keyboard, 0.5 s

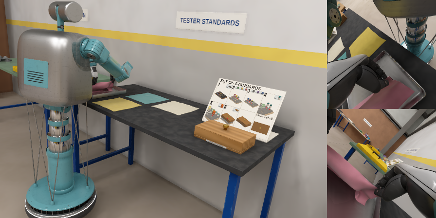R -396 453 2127, -29 92 25, -68 -38 62, 0, tips 16 35 124, 22 47 125, 4 45 124. L -527 458 1965, -26 93 24, -67 -36 65, 0, tips 17 -35 123, 21 -50 124, 4 -45 125. Base. Camera 548, 2 30 95, 100 -8 0

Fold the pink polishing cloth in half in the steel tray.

R> a20 r37 w17 i2 j2 L> a20 r36 w18 i2 j3
